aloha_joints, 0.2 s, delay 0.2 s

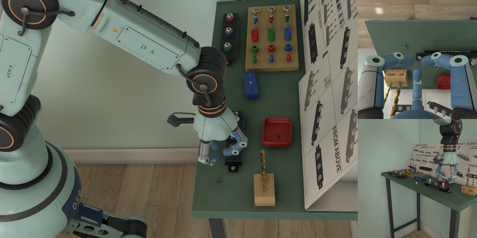R joints 4 15 104 1 50 -62, 449 -31 64, 1 0 -100, 53 85 1, 16, tips 0 -16 132, 14 8 133, -14 8 132. Torso joints 191. Camera 552 -797 958, -16 70 -70, 99 8 -15
[0.070, 0.264, 1.816, 0.020, 0.870, -1.090, 0.11, 0.000, -0.016, 0.132, 0.014, 0.008, 0.133, -0.014, 0.008, 0.132, 0.191]

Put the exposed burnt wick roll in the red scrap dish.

[-0.088, 0.320, 1.723, -0.015, 0.909, -0.913, 0.11, 0.000, -0.017, 0.133, 0.014, 0.008, 0.133, -0.014, 0.008, 0.132, 0.191]
